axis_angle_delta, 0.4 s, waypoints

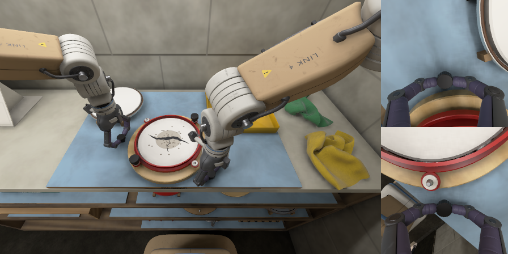R 322 -59 23, 0 0 -100, 69 -73 0, 22, tips 0 -20 130, 0 18 130. L 454 245 24, 0 0 -100, 96 -28 0, 22, tips 0 20 130, 0 -18 131. Base. Head 0 49. Camera 108 1 490, 66 0 -75, 0 -100 0

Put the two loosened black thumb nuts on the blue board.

right position: 0.0 0.0 0.0; rotation: -0.04 -0.06 -1.00 2.6; gripper: 2.7; thumb: 0.0 -0.3 0.0; index: 0.0 0.3 0.0
left position: 0.0 0.0 0.0; rotation: -0.04 0.05 -1.00 2.8; gripper: 2.7; thumb: 0.0 0.3 0.0; index: 0.0 -0.3 0.0
base: 0.0 0.0 0.0
head: 0.1 0.0
